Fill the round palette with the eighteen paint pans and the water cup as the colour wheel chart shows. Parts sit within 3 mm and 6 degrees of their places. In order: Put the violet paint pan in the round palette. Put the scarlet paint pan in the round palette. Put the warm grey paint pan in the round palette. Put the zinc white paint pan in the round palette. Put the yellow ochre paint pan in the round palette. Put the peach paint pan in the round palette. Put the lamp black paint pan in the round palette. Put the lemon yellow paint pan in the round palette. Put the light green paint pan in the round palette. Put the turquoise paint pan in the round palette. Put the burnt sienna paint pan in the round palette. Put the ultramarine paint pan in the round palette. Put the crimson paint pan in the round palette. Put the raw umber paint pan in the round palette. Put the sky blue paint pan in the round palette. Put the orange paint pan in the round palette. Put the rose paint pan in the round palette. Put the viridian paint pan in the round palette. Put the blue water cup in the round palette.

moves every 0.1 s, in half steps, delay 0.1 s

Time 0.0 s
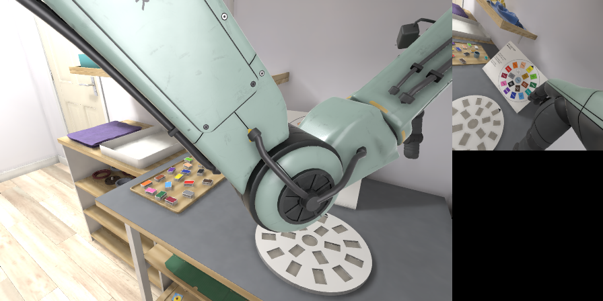C524 R587545358500600500515500599115t519487648i527625649m505626650r484626645e521536305

hold
Rm500498500
Ri497500500m500477498r500488501
Ri495500500m501448482r500451492
Ri493500499m502436455r502430465
Rm502454450r503440438
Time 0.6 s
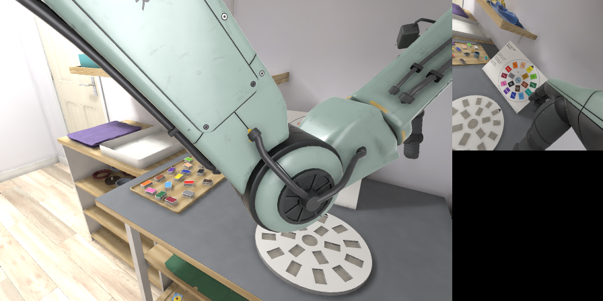C524 R587545358500600500515500599099t519487648i523624649m506585640r483592643e521536305

Rm502480464r504472445
Rm501495486
Rm500498492r500500491
Rm500500494
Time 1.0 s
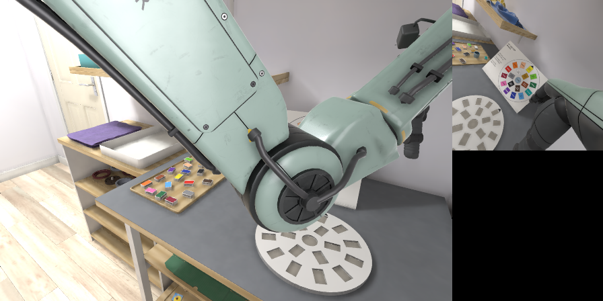C524 R587545358500600500515500599081t520487647i520621650m508553595r487548581e521536305

Rm500500496 B503500504
B512500515
B523501530
R499502511 B532501543
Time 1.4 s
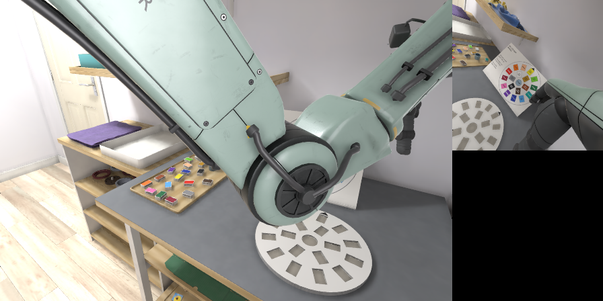C524 R585545364500600501512499599081t520487647i520621650m508553590r487548580e520536308

R497504513 B537502549
R498502507 B540502553
B539502550
B534501544
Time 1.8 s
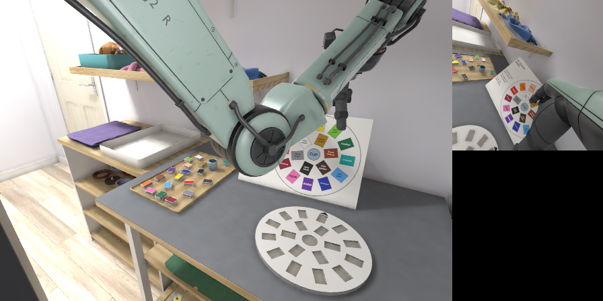C524 R570546400500600500497500600081t520487647i520621650m508553590r487548580e515536332

B526501534
B516500521
hold
R504496491
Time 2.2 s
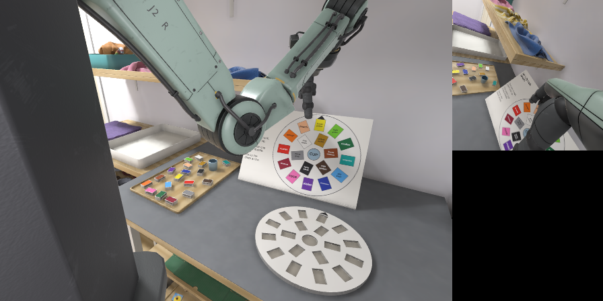C524 R558546420500600499488501599081t520487647i520621650m508553590r487548580e508536349

hold
hold
hold
R490502501500504500500t500501500i499500500
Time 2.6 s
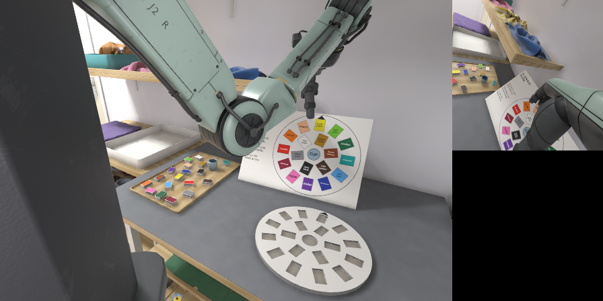C524 R559545418500600500488500599081t520487647i520621650m508553590r487548580e509536349

R480502493500512500500t500504501i500496500
R457506485501522502500t500507501i500493500
R433516481499532502500t500510501i500491500
R408530483499540502500t500511501i500491500
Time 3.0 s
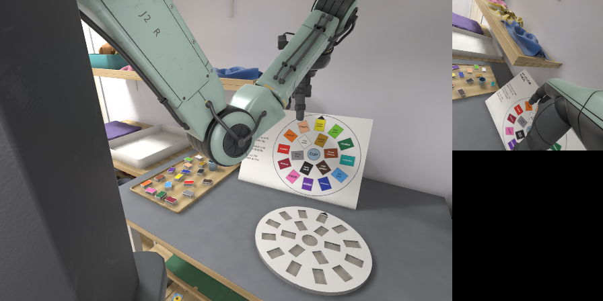C524 R552546416499600500501500600072t520493649i520614650m508553590r487548580e504540347

R391542488501544502500t500511500i500490500
R384550494501540502500t500511500i500489500
R386554500501536502500t500510500i500489500
R392554506501530502500t500510500i500489500
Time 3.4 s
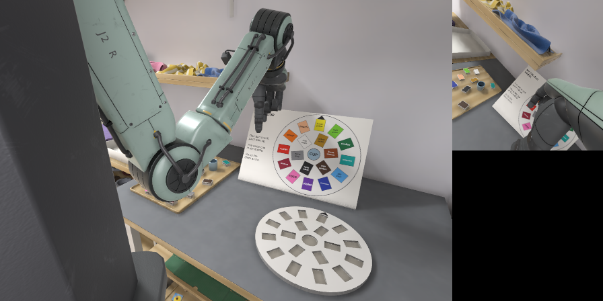C524 R528556414498600501532500595051t520507649i520601650m508553590r487548580e481551337

R397554511501528502500t500510500i500490500
R405548515500526500500t500509500i500489500
R410540518500524500500t500509500i501490500
R414536519500524500500t500510500i500494500
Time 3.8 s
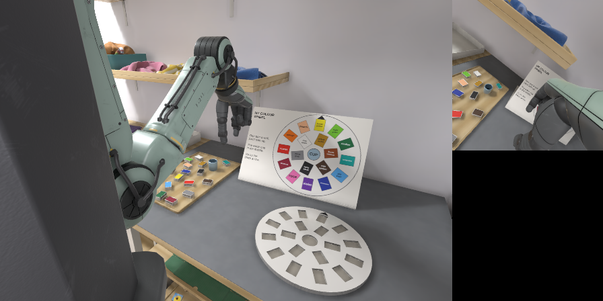C524 R506567417498600501552500586033t520518649i520588650m508552590r487548580e463555325

R416528518500526500500t500510500i500496500
R418520520498526501500t500503499i500493499m500500499r500500499
R420516519498526499500i500498500m500500499
R424512518498530499500t500502500m500500501
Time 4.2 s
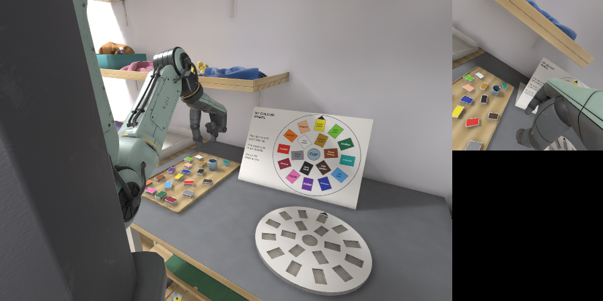C524 R488572421499600501568500574021t520527649i520581650m508552589r487548580e459556321

R434506516500528500500t500506499i500496499m500501500
R458504511500518500500t500499500i500501500m500500501r500500501
R479502506498510501500t500501500
R494502502499504502500
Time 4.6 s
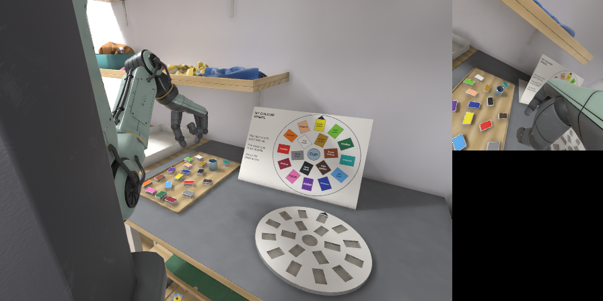C524 R476574424501600500580499560019t520529648i520580650m508553590r487548580e458555325

hold
R500500500
hold
R499500502t500497500i499503500
R496500507500496500500t500494500i499507500
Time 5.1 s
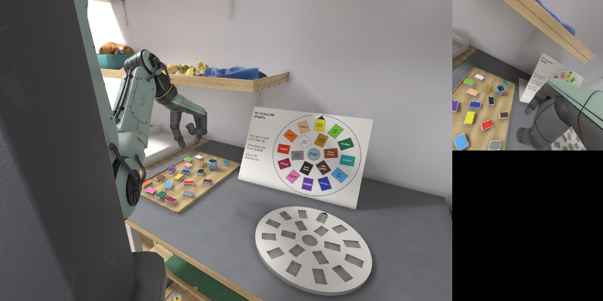C524 R476574424500600500580500560019t520530648i520582650m508552590r487548580e458555326

R486508518500490500500t500493500i499507500
R474524534500480500500
R462542552498472499500t500498500
R451558565498464499500
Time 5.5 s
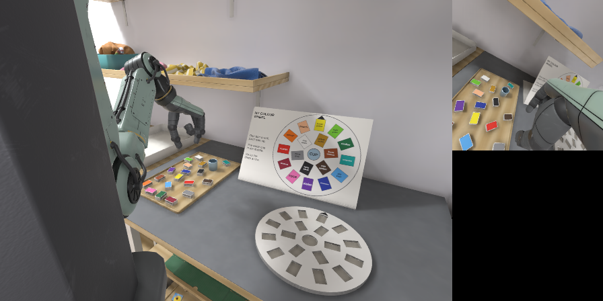C524 R473577429500600500575500566029t520523648i520589650m508552590r487548580e457555328

R446570575499458498500
R444576575502458499500
R445578573502458499500
R447580572502458499500
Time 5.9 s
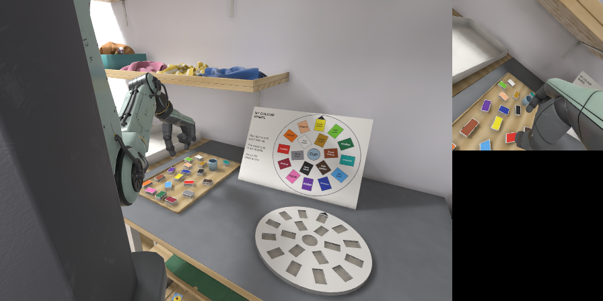C524 R461591444502600498553501585029t519523648i519589650m508552590r487548580e456554334

R448578570502462501500
R454572560502466501500
R463560547502472499500
R477544529502482499500
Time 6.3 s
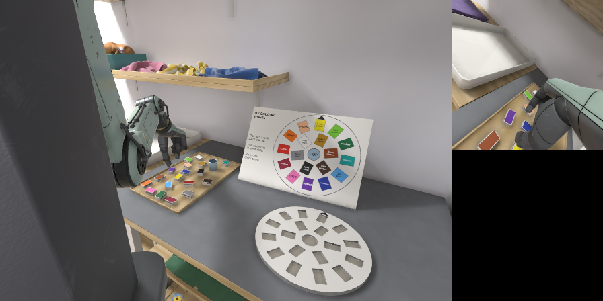C524 R450608459503600498526502597029t519523648i519590650m508552590r487548580e455552345

R489526513504492501500
R497512505
hold
R500500500
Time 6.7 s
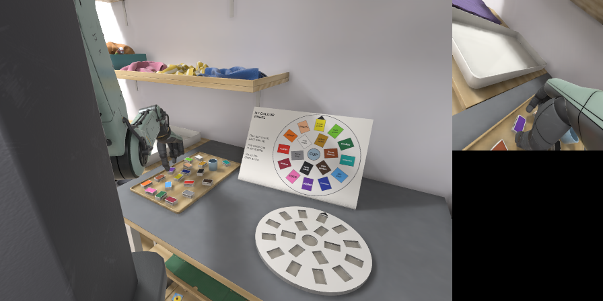C524 R447615464504600499518500598029t519523648i519590650m508552590r487548580e454550349

hold
R500506500t500503500i500496500
R500524500t500505500i500494500
R502534499
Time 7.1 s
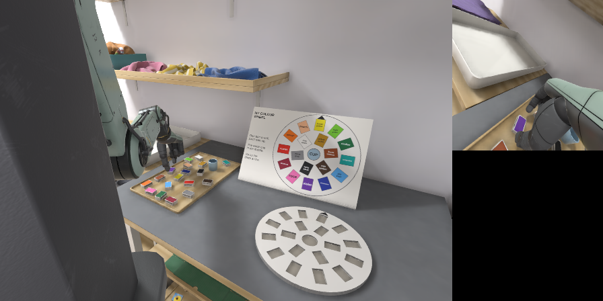C524 R447615464504600499518500598029t520523648i520589650m508552590r487548580e454550348

R500522500t500504500i501494500
R500506500t500503500i501494500
Rt500503500i501494500
Rt500501500i500497499m500500499r500500499
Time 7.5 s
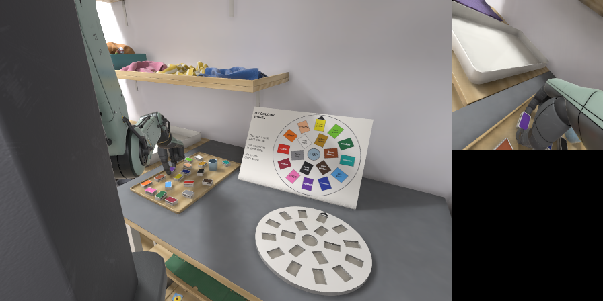C524 R447620464504600499518500598021t520528649i520582650m508552590r487548580e454550349

Rt500506499i500494498m500500497r500500497
Rt500508499i500493498m500499496r500500496
Rt501509498i501492498m500500496r500500496
R500494500i501493499m500500496r500500496
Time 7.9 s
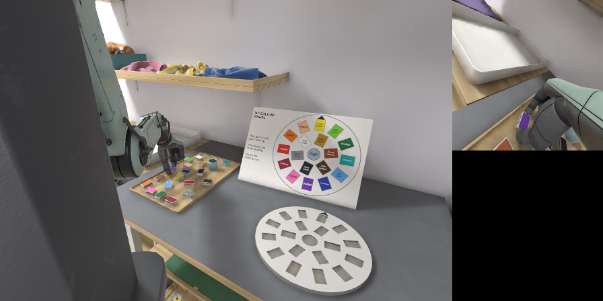C524 R447620464504600499518500598020t519528649i520581650m508552587r487548577e454550349

R500480500m500500496r500500497
R501468498m500500496r500500497
R508466492t500507499i501492498m500500496r500501497
R520470482498498501500
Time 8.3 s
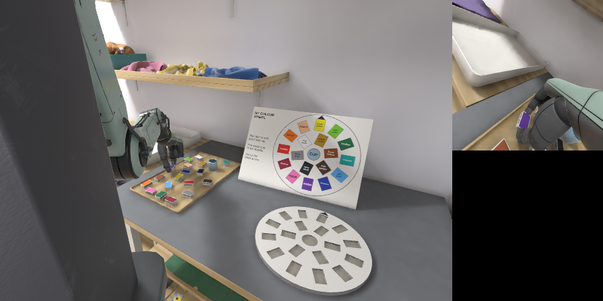C524 R448616463503600500518500598019t520529648i520581650m508552582r487548573e454550348

R540476464499496502500m500500496r500501497
R560482447501494502500
R574486430501494502500m500501497r500501497
R584490421499496504500
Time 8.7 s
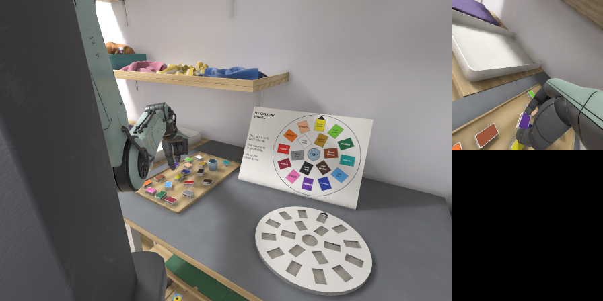C524 R456610456503600500515500599019t519528649i520581650m508552578r487549570e457553340

R588492418
R588494418t501508499m500501499r499502499
R587496416498500501500
R585494415499502502500
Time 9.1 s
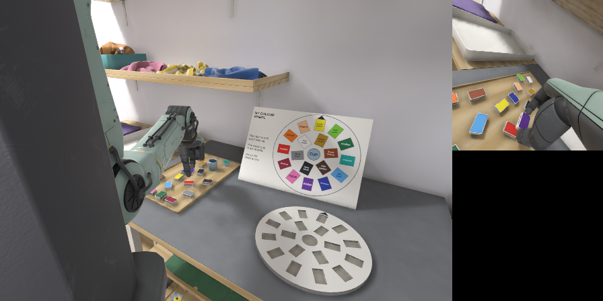C524 R474608438500600500513500599020t519528649i520581650m508553576r487551568e459556323

R585492415500506500500
R585492415498508501500
R582490414498508501500
R582488412498510499500
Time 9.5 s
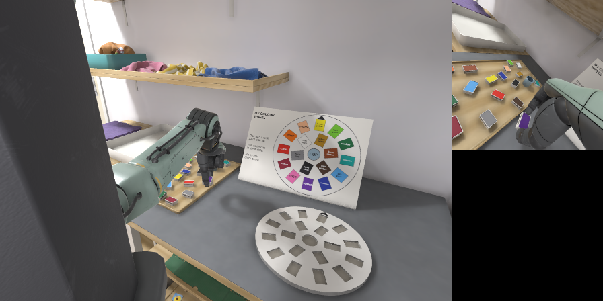C524 R492606419498600501516500599020t520528649i520581650m508554575r486552567e456556311

R581490410498512499500
R581490410498514499500
R579494408497516497500
R576500407497518497500
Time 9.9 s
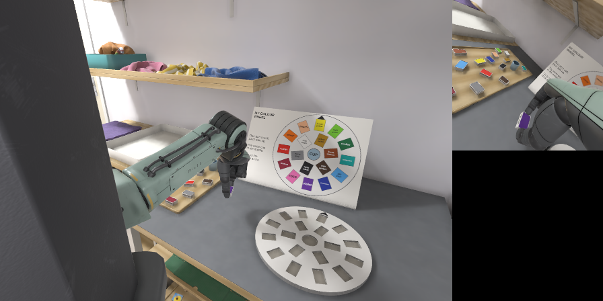C524 R510603400498600501525499597020t520528649i520581650m508554575r486552567e449555306

R574506406497520497500
R574514404495520497500
R571522400495522497500
R568528399495524497500
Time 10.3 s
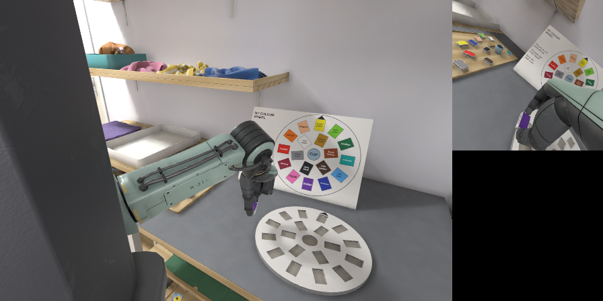C524 R526604379500600501538499593020t520528649i520581650m508554575r486552567e444555308

R566534399495524497500
R561536405495524497500
R552536416495522497500
R538532434497518497500
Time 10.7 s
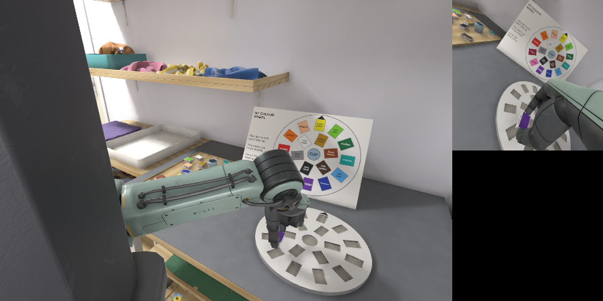C524 R539611357501600500553500585020t520528649i520581650m508554575r486552567e443555312

R523522456497512497500
R513514478
R504506493496502499500
R501502498
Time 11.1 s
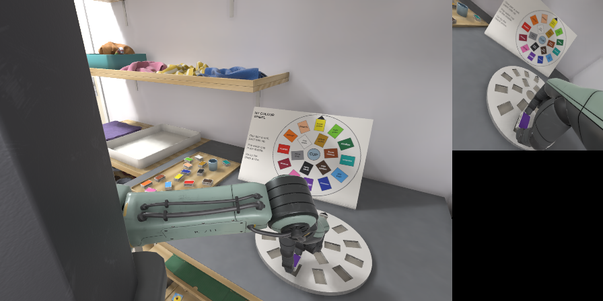C524 R545616347502600499561500580020t520528649i520581650m508554575r486552567e444555314

hold
hold
R502508501t500505499i500496499
R502516501502502499500t500501500i500499500
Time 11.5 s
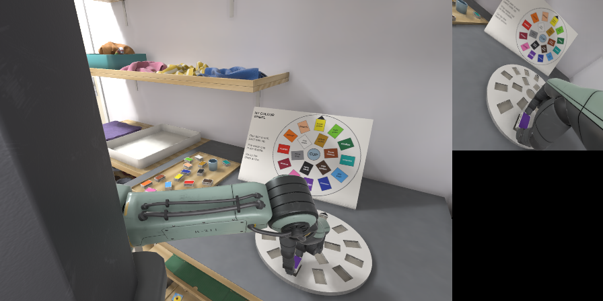C524 R545616347502600497561501579020t520528649i520581650m508554575r486552567e444555314

R502514501t500499500i500501500
R500506500
R500502500t500499500i500501500
R500498500t500499500i500501500
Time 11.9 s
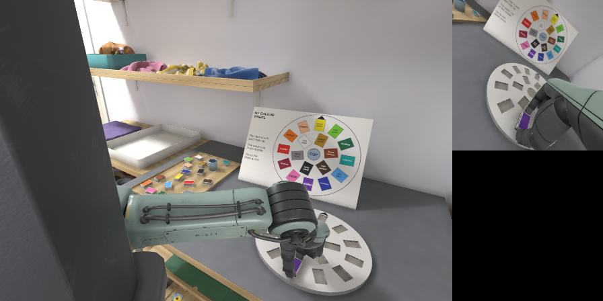C524 R546619347502600498562500579023t520527649i520582650m508554575r486552567e444555314

R500486500t500496500i499504500
R500472500
R494466508500498500500t500498500i500504500m500499504r500498504
R489468520501494502500m500498508r501497507
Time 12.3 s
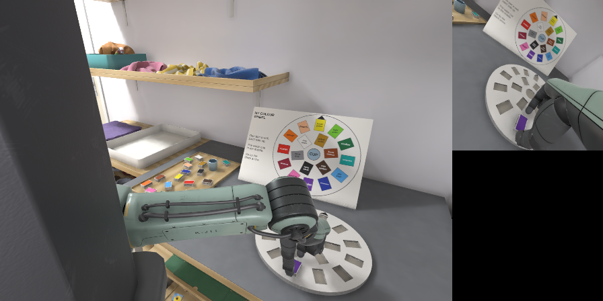C524 R546616347503600498562500579027t519524649i519586650m508554575r486552567e444555314

R474470542501488504500t500501500m500499510r501497508
R461472564503480503500m500499508r500499507
R444476583503472505500m500500506r500500505
R432480595503466505500m500500503r500500504
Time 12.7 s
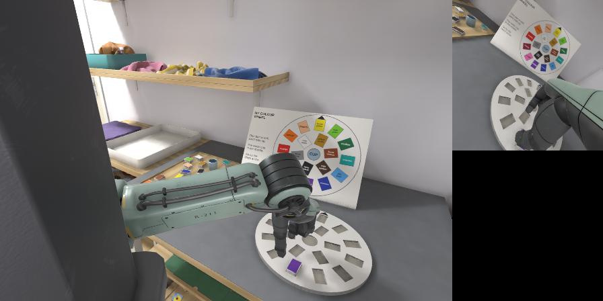C524 R540609356501600499554500584027t519524649i520588650m508552586r487549576e443555313

R428484600503462505500m500501502
R425490599503460505500
R423492597503460505500
R421494598503462505500
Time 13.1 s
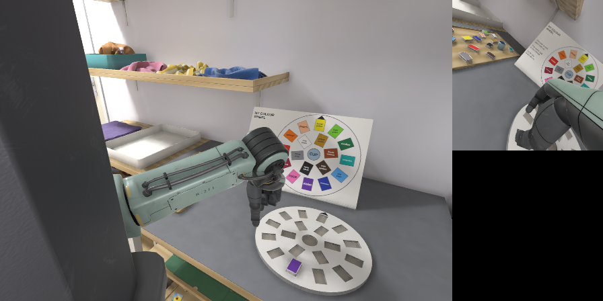C524 R525605377498600499529501596027t519524649i520588650m508553589r487549579e445555309

R418496597503464505500
R418496595503468503500
R417498593502472501500
R415504591502476501500
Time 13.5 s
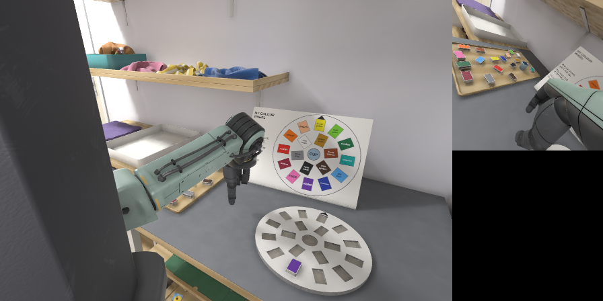C524 R508604398497600499503501600027t519524649i520588650m508553589r487549580e452556310

R413512592502484501500
R413520592504492501500
R414526587504500499500
R417530584503508497500
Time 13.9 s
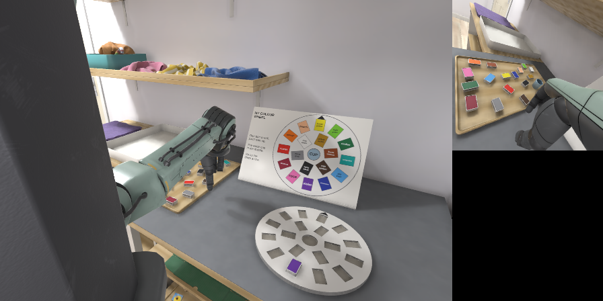C524 R489607418497600498490501599027t519524649i520588650m508553589r487549580e458556315

R425532576504514499500
R437532565504518499500
R456524545504514499500
R474516526504510499500
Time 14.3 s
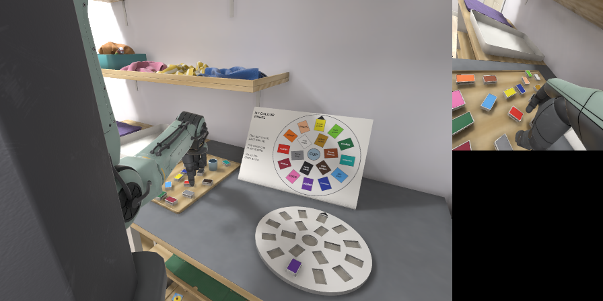C524 R473613435499600499499501600027t519524649i520588650m508553589r487549580e460556322

R489508511
hold
hold
hold
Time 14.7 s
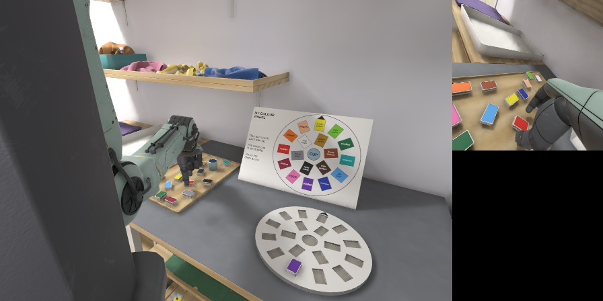C524 R469616439500600500504500600027t519524649i520588650m508553589r487549580e459556324

R500502500t500502500i500498500
R500504500500498500500t500506500i500495500
Ri500495500
R502504501t500505500i500495500
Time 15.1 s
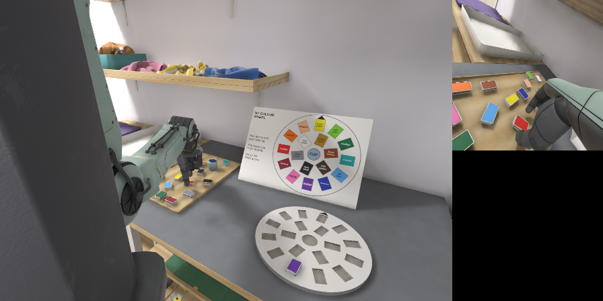C524 R469616439500600500503500600024t520526649i520586650m508553589r487549580e459556324

R500516500t500504500i501494500
R500524500t500504500
R500518500t500505500i501494500
R500506500t500505500i500495500
